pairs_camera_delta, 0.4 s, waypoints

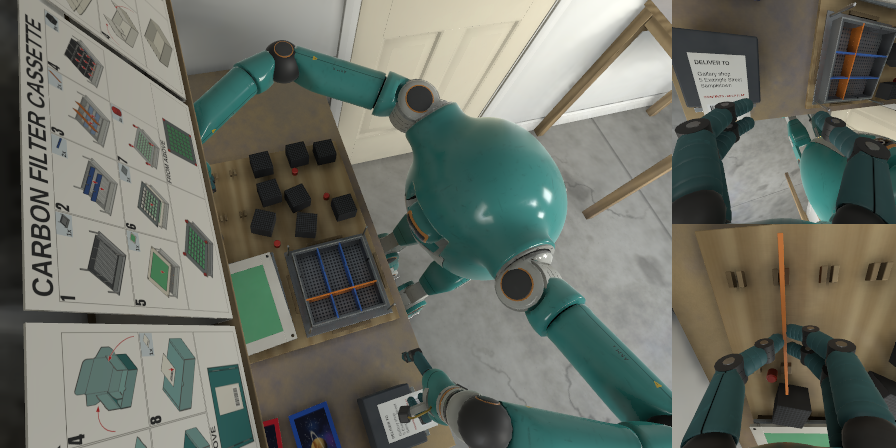R -358 -77 1041, -16 42 89, 94 -21 27, 0, tips 0 -8 145, 12 9 146, -12 8 147. L 150 303 785, -24 10 97, -24 -97 4, 67, tips 0 43 145, 12 -42 147, -12 -42 147. Base. Camera 1004, 11 -41 -91

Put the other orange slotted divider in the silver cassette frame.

R: position x=+9 y=-6 z=-10 rotation rx=-4.4 ry=-13.1 rz=+5.3 thumb thumb_x=+0 thumb_y=+12 thumb_z=-6 index index_x=+0 index_y=-7 index_z=-3 middle middle_x=+0 middle_y=-11 middle_z=-4 | L: position x=+0 y=+0 z=+0 grip=-1 thumb thumb_x=+0 thumb_y=+0 thumb_z=+0 index index_x=+0 index_y=+0 index_z=+0 middle middle_x=+0 middle_y=+0 middle_z=+0 | base forward=+0 left=+0 turn_left=+0.0
